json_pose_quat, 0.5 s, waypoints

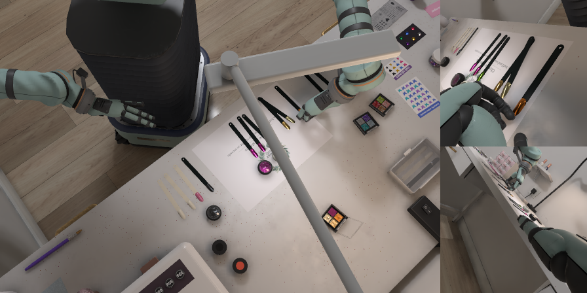R 381 56 729, 6 34 -94, 17 93 34, 22, tips 47 87 63, 22 118 85, 4 126 89. L 324 535 754, -13 13 -98, -54 82 18, 11, tips 14 -22 90, 14 -56 91, 5 -37 63. Camera 756 336 1648, -33 -3 -94, -10 100 0
{"right": {"position": [0.381, 0.056, 0.729], "rotation": [0.016, 0.088, 0.981, 0.172], "gripper": 0.022, "thumb": [0.047, 0.087, 0.063], "index": [0.022, 0.118, 0.085], "middle": [0.004, 0.126, 0.089]}, "left": {"position": [0.324, 0.535, 0.754], "rotation": [0.042, 0.288, -0.953, -0.080], "gripper": 0.011, "thumb": [0.014, -0.022, 0.090], "index": [0.014, -0.056, 0.091], "middle": [0.005, -0.037, 0.063]}}

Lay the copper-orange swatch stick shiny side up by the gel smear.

{"right": {"rotation": [0.017, 0.088, 0.981, 0.173], "gripper": 0.023, "thumb": [0.046, 0.087, 0.063], "index": [0.022, 0.120, 0.081], "middle": [0.004, 0.129, 0.086]}, "left": {"position": [0.305, 0.516, 0.754], "rotation": [0.043, 0.288, -0.953, -0.079], "gripper": 0.012, "thumb": [0.014, -0.023, 0.090], "index": [0.014, -0.056, 0.092]}}
